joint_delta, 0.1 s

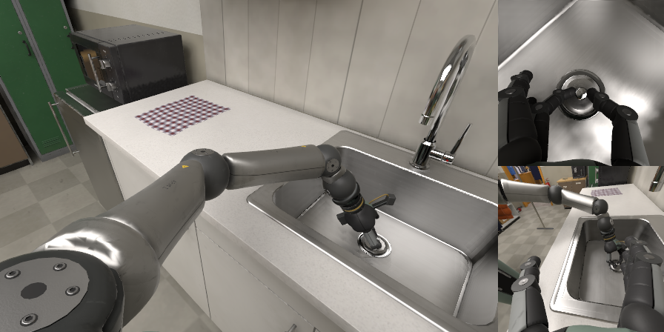R joints 85 40 -64 78 -70 50 137, 580 -60 1089, -18 92 -36, 98 18 -4, 126, tips 0 -75 145, 23 74 147, 0 74 147, -23 74 147. L joints 71 35 -79 67 -51 1 154, 724 152 764, 36 -45 -82, -79 -62 -1, 14, tips 0 18 144, 23 -79 145, 0 -14 146, -23 -80 144. Torso joints 631. Camera 114 60 1375, 59 56 -58, 69 -73 0

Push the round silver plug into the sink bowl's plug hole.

R501501503503500499503500 L510501497499483513511486t500489496i500500500m500518493r500501501 T499
